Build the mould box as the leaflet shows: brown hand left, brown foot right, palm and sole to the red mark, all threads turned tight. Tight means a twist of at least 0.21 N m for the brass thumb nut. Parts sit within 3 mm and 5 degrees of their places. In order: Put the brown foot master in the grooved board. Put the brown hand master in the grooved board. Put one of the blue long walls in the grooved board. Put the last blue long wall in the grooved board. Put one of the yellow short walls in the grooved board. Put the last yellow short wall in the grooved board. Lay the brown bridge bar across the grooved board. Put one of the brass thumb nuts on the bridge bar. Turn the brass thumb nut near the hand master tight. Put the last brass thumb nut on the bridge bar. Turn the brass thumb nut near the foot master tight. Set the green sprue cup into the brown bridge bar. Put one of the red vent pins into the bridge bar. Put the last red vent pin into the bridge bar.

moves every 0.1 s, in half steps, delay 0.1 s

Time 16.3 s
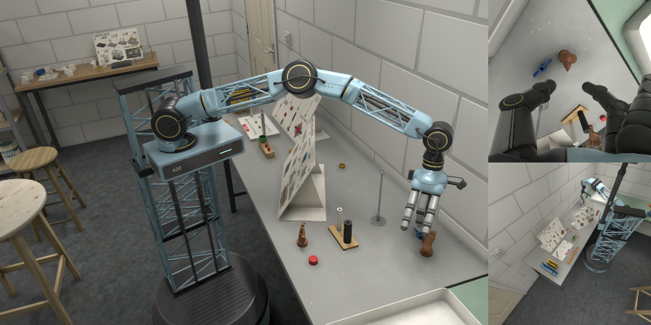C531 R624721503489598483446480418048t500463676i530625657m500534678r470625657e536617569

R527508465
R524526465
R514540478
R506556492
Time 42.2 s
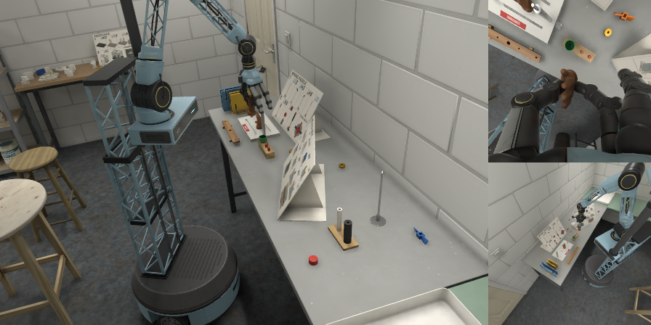C531 R489686699497600502570504429012t500481675i530595676m500516677r470599675e412533691

R501526658509436497500e521526555
R503532660509436497500e528532560
R506536657509436497500e533538563
R508544654509438494500
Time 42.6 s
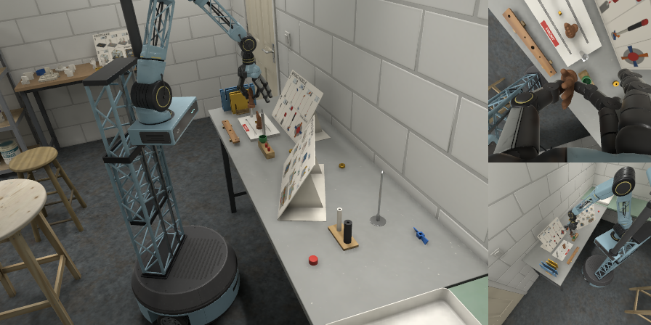C531 R488692733497600505596504471012t500481675i530595676m500516677r470599675e415539704

R510556647509442494500
R510570627507450496500
R512574598507462496500
R508562557506478497500
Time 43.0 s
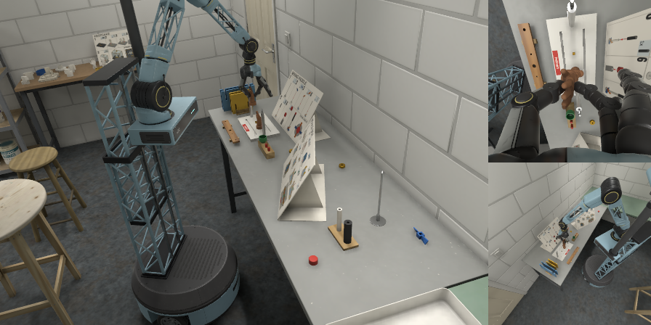C531 R490704765497600507599502515012t500481675i530595676m500516677r470599675e424550719

R504556524504490499500
R504572507e538540527
R504590501e544548530
R503586500e541546524
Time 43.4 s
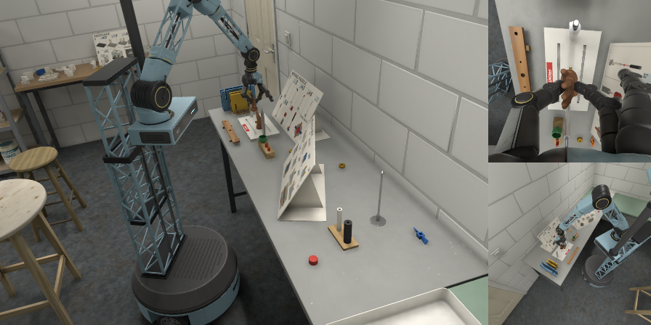C531 R490718773497600508596501527012t500481675i530595676m500516677r470599675e432560727

R501562496e532536516
R500530497e517516506
Re507504499
hold
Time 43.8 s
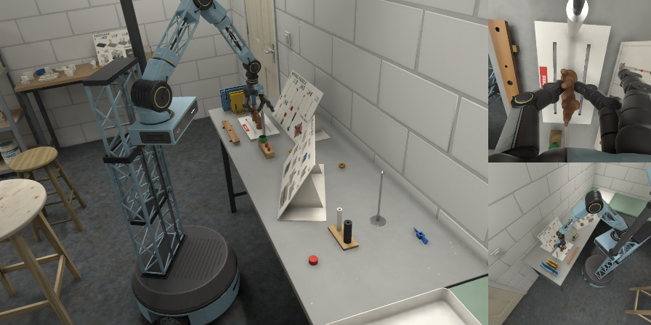C531 R491732773497600509596500527012t500481675i530595676m500516677r470599675e438568732

hold
hold
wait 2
R499500499
R499502499501502499500
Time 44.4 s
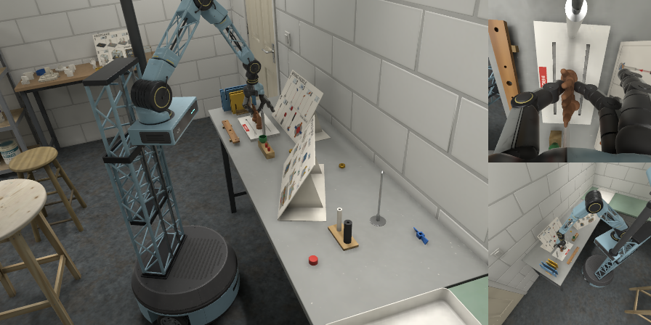C531 R491732773497600509596500526012t500481675i530595676m500516677r470599675e438568732

R500506500503504497500
R500508500
R500508500
R500508500
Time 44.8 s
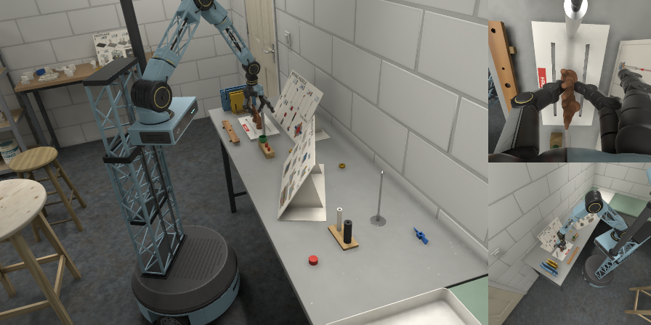C531 R491734773499599510597499525012t500481675i530595676m500516677r470599675e439568731

R500508500
R500510500
R500510500
R500510500
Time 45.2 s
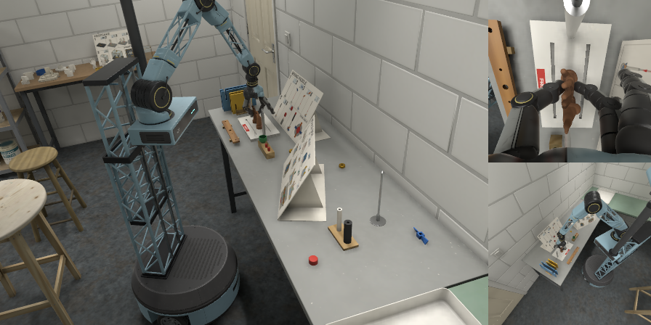C531 R491736774499599510597499525012t500481675i530595676m500516677r470599675e440569732

R499508499
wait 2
Rt500509497m500485495
R499502499t500503499m500496499
Rt500499500m500501500
hold
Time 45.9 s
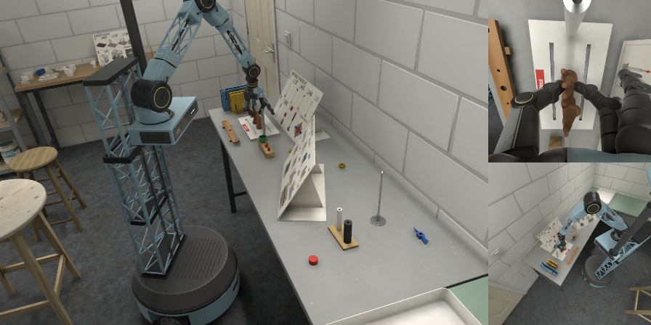C531 R491737774499599510597499525014t500481675i530595676m500518678r470599675e441570732

Rt500499500
Rt500499500m500500499
Rt500497500m500503500
R500496500t500492500i500511494m500508500r500510494
R500476500t500488500i500517491m500513500r500515491
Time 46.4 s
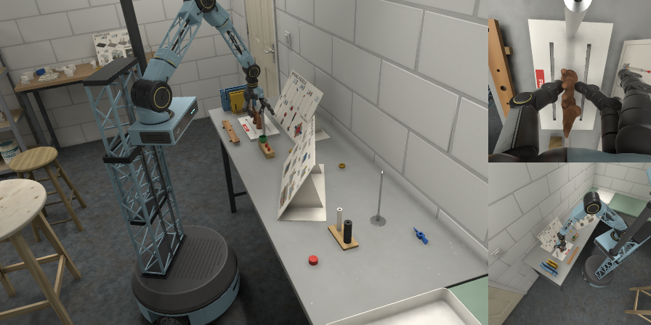C531 R491737774499599510597499525019t500478676i530595676m500520677r470599675e441570732

R500452500497502500500i500517490m500510500r500516490
R499426499494502500500t500494500i500516489m500505500r500513490e445462498
R499406501493500499500i500512490r500509493
R500394503490498498500i500510492r500508493
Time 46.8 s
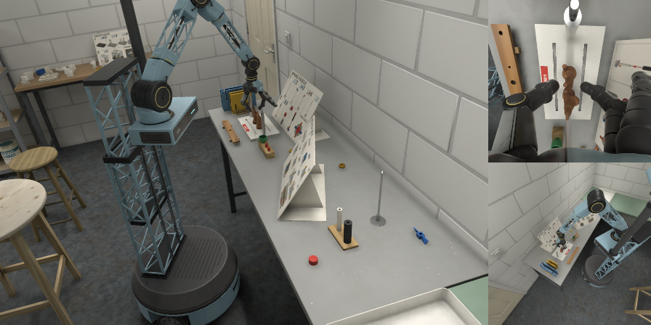C531 R491725773499600508597499524040t500468676i530616664m500531678r470617664e434565731

R501394501489498500500i500506495r500509492
R500416500489500500500i500504497r500505496
R500446500r500504496
R500474500r500502498
